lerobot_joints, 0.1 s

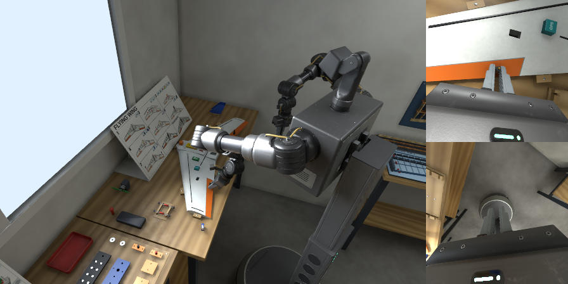R joints 95 43 -118 126 -68 -11 11, 402 -286 171, 0 0 -100, -37 -93 0, 12. L joints 74 9 -130 103 -75 -51 43, 465 203 29, 48 25 -84, 47 -88 0, 11. Torso joints 914. Base. Camera -220 922 1116, 54 -56 -62, -70 -72 4
{"right_j1.pos": 94.7, "right_j2.pos": 42.8, "right_j3.pos": -118.0, "right_j4.pos": 125.9, "right_j5.pos": -67.6, "right_j6.pos": -11.5, "right_j7.pos": 11.5, "right_grip.pos": 11, "left_j1.pos": 74.1, "left_j2.pos": 9.3, "left_j3.pos": -130.1, "left_j4.pos": 102.7, "left_j5.pos": -74.7, "left_j6.pos": -50.9, "left_j7.pos": 43.3, "left_grip.pos": 10, "t1.pos": 914.1, "forward.pos": 0.0, "left.pos": 0.0, "turn_left.pos": 0.0}

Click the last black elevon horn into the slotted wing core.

{"right_j1.pos": 94.6, "right_j2.pos": 42.8, "right_j3.pos": -118.0, "right_j4.pos": 125.8, "right_j5.pos": -67.5, "right_j6.pos": -11.5, "right_j7.pos": 11.4, "right_grip.pos": 11, "left_j1.pos": 73.9, "left_j2.pos": 9.4, "left_j3.pos": -130.1, "left_j4.pos": 102.2, "left_j5.pos": -74.1, "left_j6.pos": -50.9, "left_j7.pos": 42.7, "left_grip.pos": 23, "t1.pos": 914.1, "forward.pos": -0.1, "left.pos": 0.0, "turn_left.pos": 0.0}
